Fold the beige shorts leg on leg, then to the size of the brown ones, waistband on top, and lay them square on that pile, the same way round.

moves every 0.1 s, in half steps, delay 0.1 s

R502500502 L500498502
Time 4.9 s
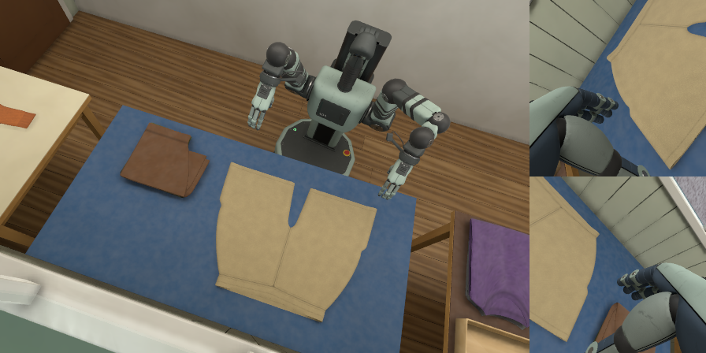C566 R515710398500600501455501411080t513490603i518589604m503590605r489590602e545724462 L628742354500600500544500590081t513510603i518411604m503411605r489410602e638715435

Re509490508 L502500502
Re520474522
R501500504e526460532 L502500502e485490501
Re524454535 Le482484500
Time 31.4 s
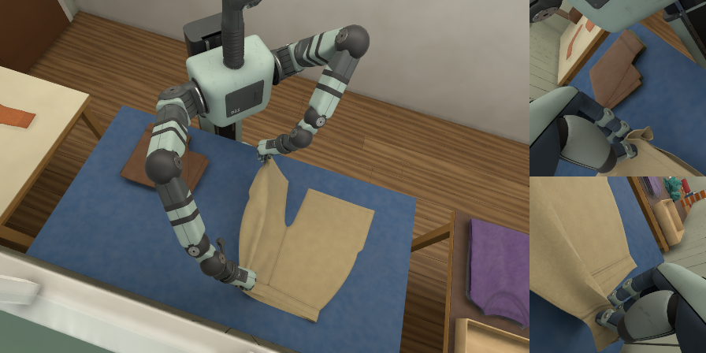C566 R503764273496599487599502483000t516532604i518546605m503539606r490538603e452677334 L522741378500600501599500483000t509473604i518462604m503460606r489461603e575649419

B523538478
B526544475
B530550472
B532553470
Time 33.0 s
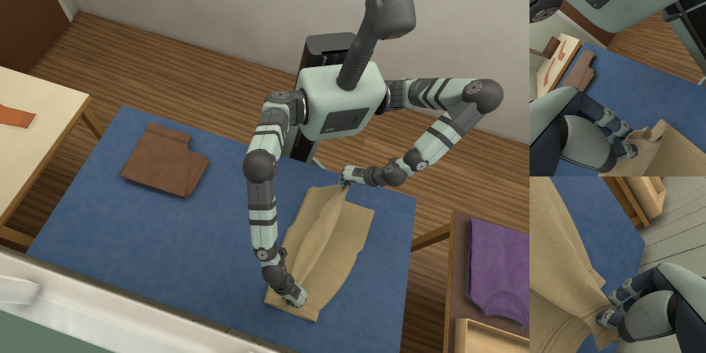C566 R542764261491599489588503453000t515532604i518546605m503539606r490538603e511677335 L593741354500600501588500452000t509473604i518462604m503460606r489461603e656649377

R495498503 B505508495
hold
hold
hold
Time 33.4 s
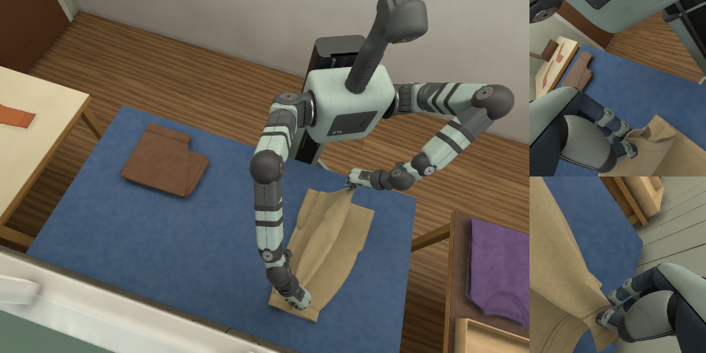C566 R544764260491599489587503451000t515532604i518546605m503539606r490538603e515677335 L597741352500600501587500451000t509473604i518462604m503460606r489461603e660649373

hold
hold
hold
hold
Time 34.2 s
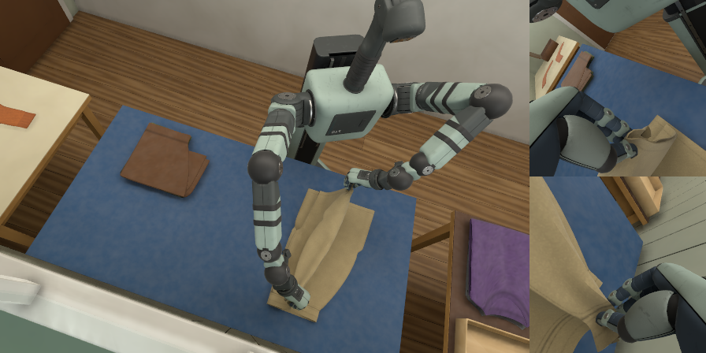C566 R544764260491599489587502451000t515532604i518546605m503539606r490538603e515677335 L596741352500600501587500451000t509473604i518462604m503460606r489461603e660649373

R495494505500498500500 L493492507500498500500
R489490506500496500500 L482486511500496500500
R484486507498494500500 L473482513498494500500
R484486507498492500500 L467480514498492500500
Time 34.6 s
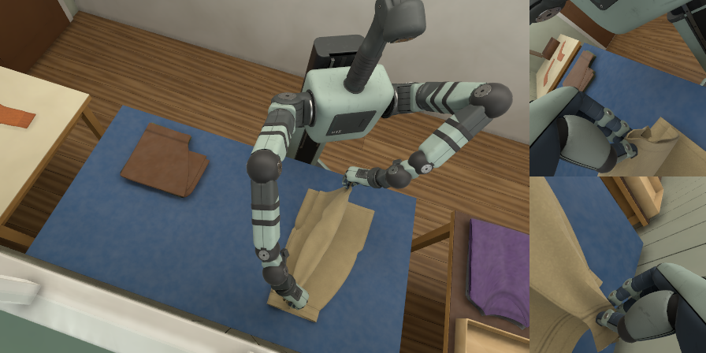C566 R542763261492599489588502453000t515532604i518546605m503539606r490538603e514677335 L594739353500600501588500452000t509473604i518462604m503460606r489461603e659649374

R482486509500492498500 L462480515500492502500
R480488508500492498500 L460482517500492502500
R478488508498492500500 L458484518500492500500
R478488508498490500500 L456486518500490500500
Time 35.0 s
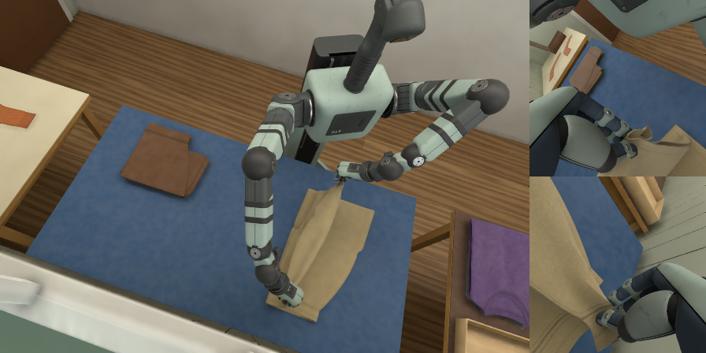C566 R538761262494599488591501458000t516532604i518546605m503539606r490538603e511676337 L585736356500600500591500458000t509473604i518462604m503460606r489461603e656647375

R480490510500492500500 L456486518500490502500
R482492509500492500500 L458488516500492502500
R484494507498494500500 L462492515500494500500
R484496507498494498500 L469494514500494500500
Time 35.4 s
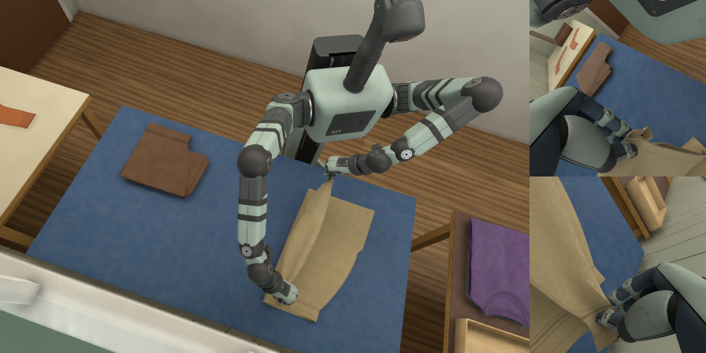C566 R533759263495599487593500464000t516532604i518546605m503539606r490538603e508676338 L576733359500600500593500464000t509473604i518462604m503460606r489461603e651646375

R491496506 L482496509
L495498505
hold
hold
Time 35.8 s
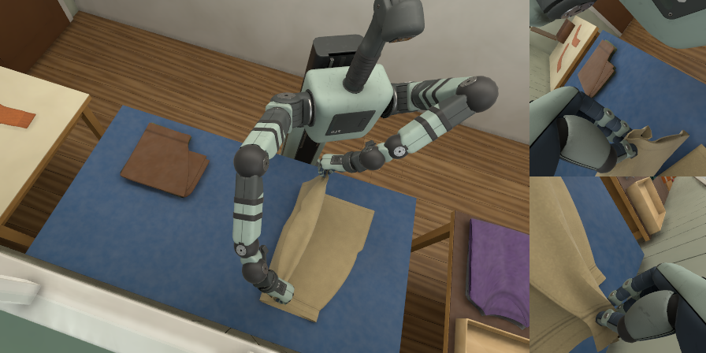C566 R531759264496599487594499466000t516532604i518546605m503539606r490538603e506677338 L572733360500600500594500466000t509473604i518462604m503460606r489460603e648645375

hold
hold
hold
hold
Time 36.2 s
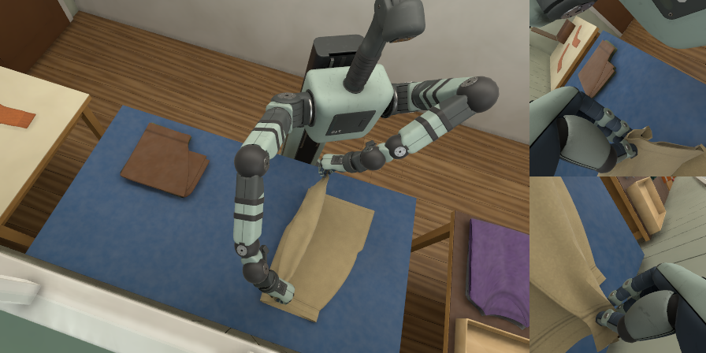C566 R532759264496599487594499466000t516532604i518546605m503539606r490538603e506677338 L572733360500600500594500466000t509473604i518462604m503460606r489460603e648645375

hold
hold
hold
hold
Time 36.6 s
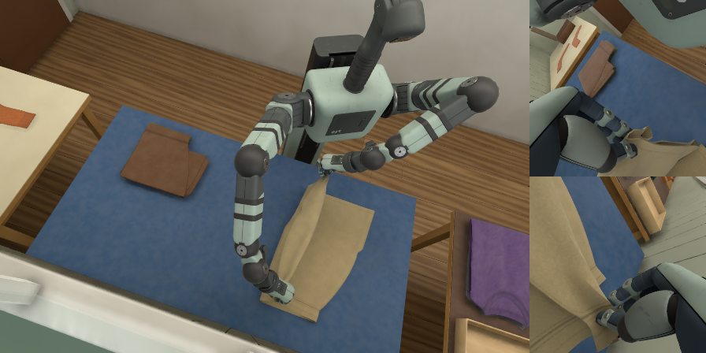C566 R532759264496599487594499466000t516532604i518546605m503539606r490538603e506677338 L572733360500600500594500466000t509473604i518462604m503460606r489460603e648645375

hold
Lt509459476
hold
hold
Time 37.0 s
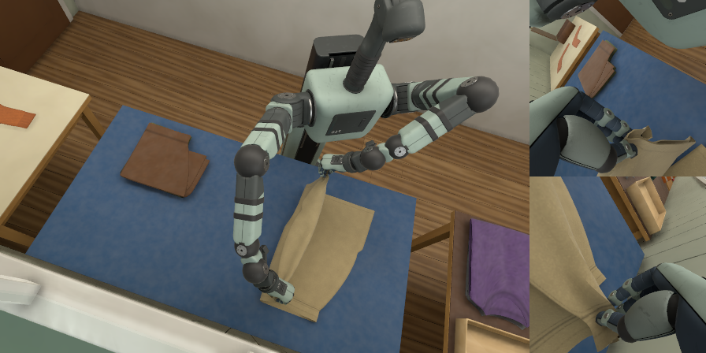C566 R532759264496599487594499466000t516532604i518546605m503539606r490538603e506677338 L572733360500600500594500466000t509473604i518462604m503460606r489460603e648645375

hold
hold
hold
hold
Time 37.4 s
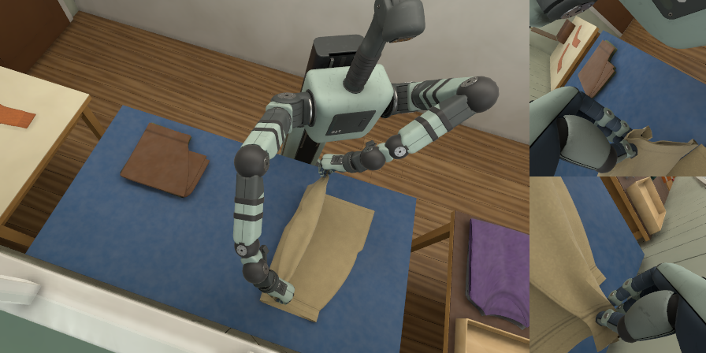C566 R532759264496599487594499466000t516532604i518546605m503539606r490538603e506677338 L572733360500600500594500466000t509473604i518462604m503460606r489460603e648645375

hold
hold
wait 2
R508504500501500504500 L513510498500500502500
R515510499501500506500 L524522494501500506500
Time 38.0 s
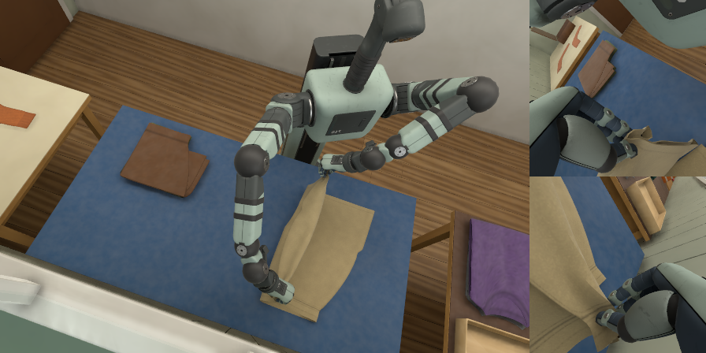C566 R532759264496599487594499466000t516532604i518546605m503539606r490538603e506677338 L572733360500600500594500466000t509473604i518462604m503460606r489460603e648645375

R519514498500500508500 L534530492502500509500
R521514496500500510500 L538534491502500509500
R521516496502500511500 L538538491502500511500
R521518496502500511500 L540540492502502511500
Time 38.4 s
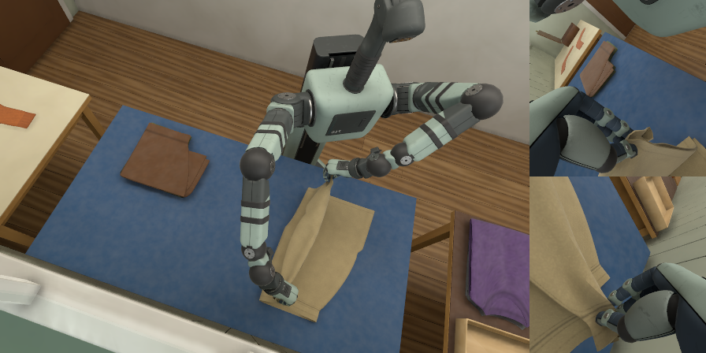C566 R535762263490599488594505466000t516532604i518546605m503539606r490538603e511677336 L578739358495600502594506466000t509473604i518462604m503460606r489460603e653649371

R524518494502500513500 L543544488504502511500
R525520495502500513500 L543546486504500511500
R525522495502502513500 L547548487504500513500
R527520495502502513500 L547546487502500513500
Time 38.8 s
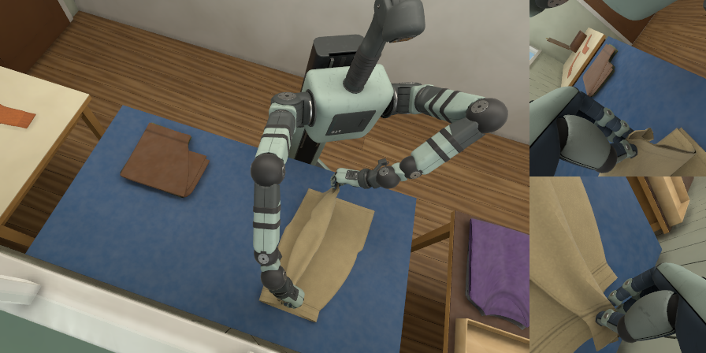C566 R539766261482598490593514466000t516532604i518546605m503539606r490538603e518679333 L586749355487599505593514465000t509473604i518462604m503460606r489460603e661657366

R525520495502500513500 L547546489502500513500
R525520495502500513500 L545546488504500511500
R523522496502500513500 L543544488504500511500
R523520496502500513500 L541544488504500511500
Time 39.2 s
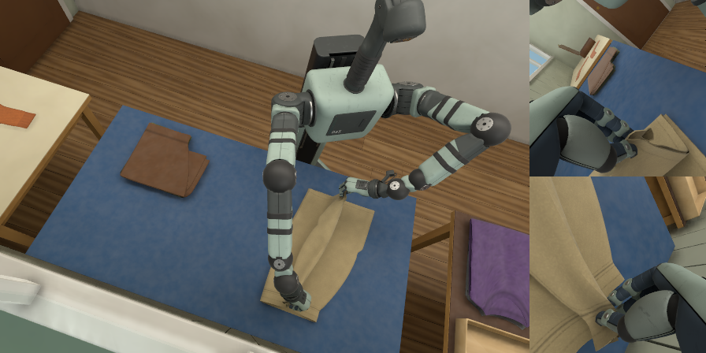C566 R544771259473596492591522465000t516532604i518546605m503539606r490538603e525682331 L596759352478597507591523466000t509473604i518462604m503460606r489460603e669666362

R519518496502500511500 L539540489502502511500
R519516498502500509500 L536536491502502509500
R516512499500500508500 L530532492502500509500
R515510499500500508500 L526528493501500506500
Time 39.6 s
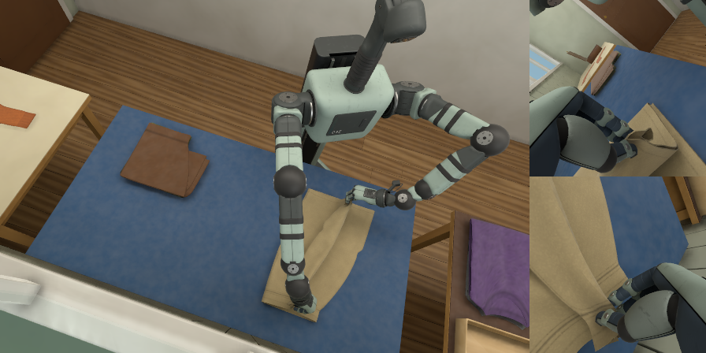C566 R548776258466594493589530466000t516532604i518546605m503539606r490538603e532687329 L604767349470595510589531466000t509473604i518462604m503460606r489460603e675675360

R508506500 L515516497
hold
L500498502
hold
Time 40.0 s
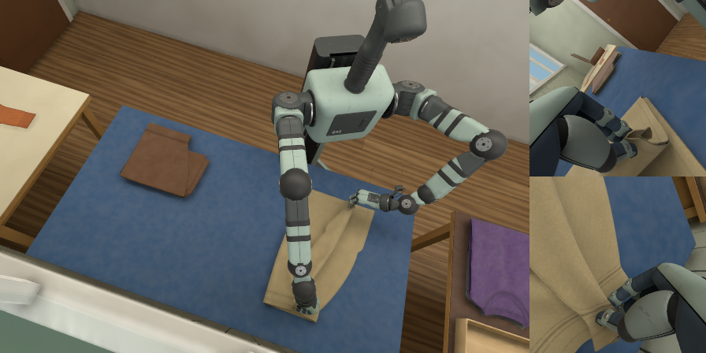C566 R550777257462592494588534466000t516532604i518546605m503539606r490538603e535689328 L607772348468594510588534466000t509472604i518462604m503460606r489460603e677680359

hold
hold
L500498502
R497498504 L498498502
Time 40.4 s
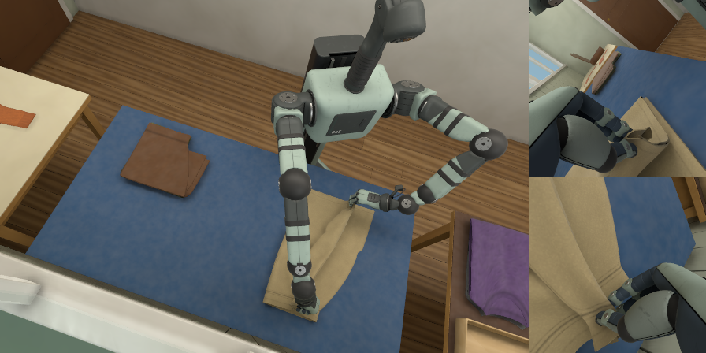C566 R550777257462592494588533466000t516532604i518546605m503539606r490538603e535689328 L607771348468594510588534466000t509472604i518462604m503460606r489460603e677679360

L498498502
hold
L500498502502500502500
R500498502
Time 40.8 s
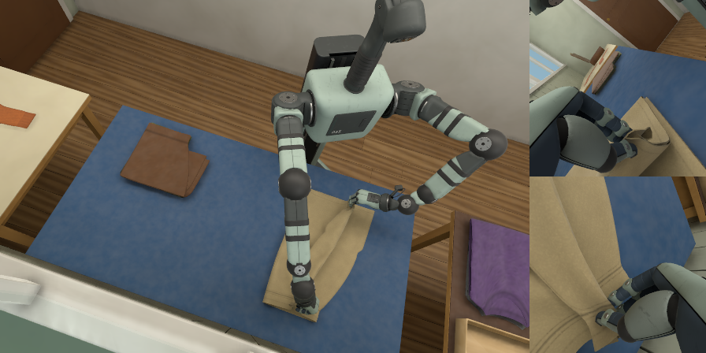C566 R550777257462592494588533466000t516532604i518546605m503539606r490538603e535688328 L607771348468594510588534466000t509472604i518462604m503460606r489460603e676679359

hold
hold
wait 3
R504502501 L506508499498500498500
R508508500498500498500 L515518497499500496500
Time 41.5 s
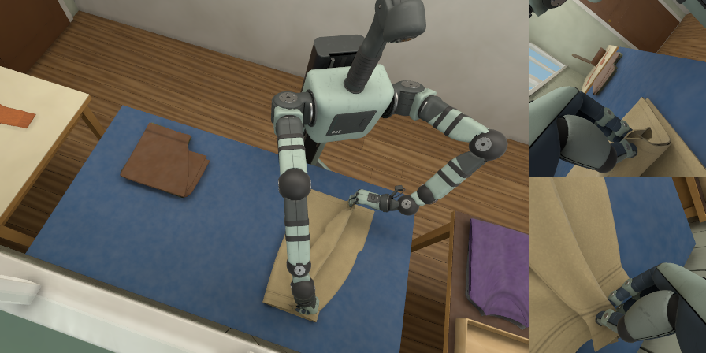C566 R550777257462592494588533466000t516532604i518546605m503539606r490538603e535689328 L607771348467594511587535466000t509472604i518462604m503460606r489460603e677680359

R510514500499500496500 L522524494499500496500
R511516498499502494500 L524528492499500496500
R513516498499500494500 L524530492497500495500
R513516498497500495500 L526532493497500495500
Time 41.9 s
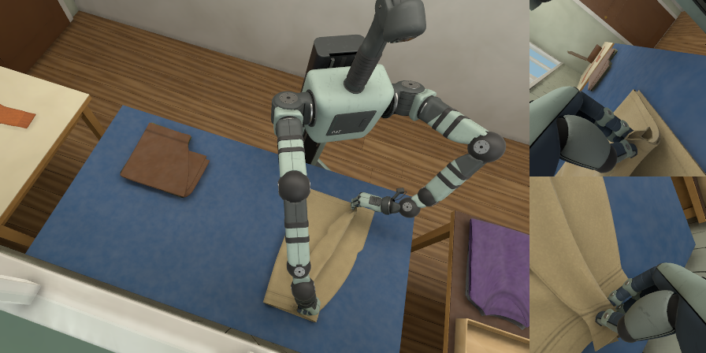C566 R552780256465593493589531465000t516532604i518546605m503539606r490538603e535692328 L611776346470595510588532466000t509472604i518462604m503460606r489460603e676682358

R513518498497500495500 L526530493499500494500
R515516499499500496500 L524528492499500494500e505520497
R513514498499500496500 L522526494497500495500
R510510500499500496500 L517520495
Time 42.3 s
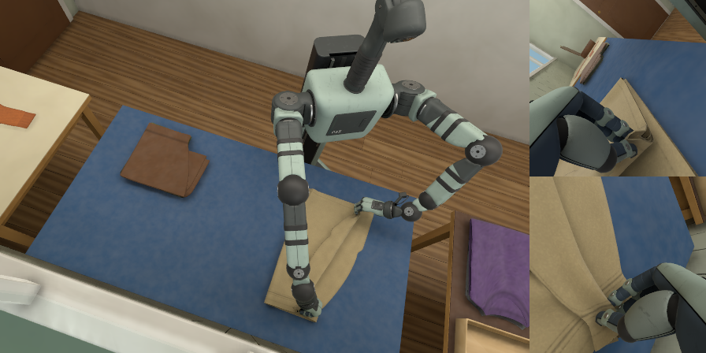C566 R554784255468595492590527465000t516532604i518546605m503539606r490538603e535696327 L616783344474596509590528465000t509472604i518462604m503460606r489460603e677686357

R504506503498500498500 L511512498498500498500
R500500502
hold
hold
